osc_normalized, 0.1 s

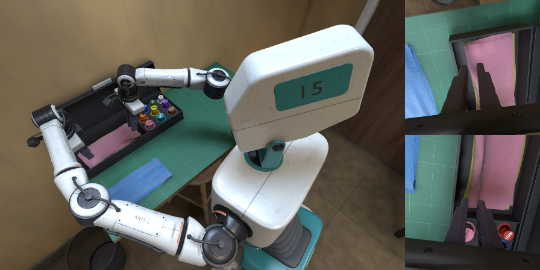R 606 45 888, 14 9 -99, 98 -19 12, 16. L 638 240 887, 10 -14 -98, 98 -18 13, 16. Base. Camera -23 369 1646, 38 -48 -79, -79 -61 -2

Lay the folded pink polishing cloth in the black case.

[0.031, -0.006, -0.005, -0.009, -0.061, 0.000, 0.75, 0.000, 0.000, 0.000, 0.000, 0.000, 0.000, 0.75, 0.000, 0.000, 0.000]
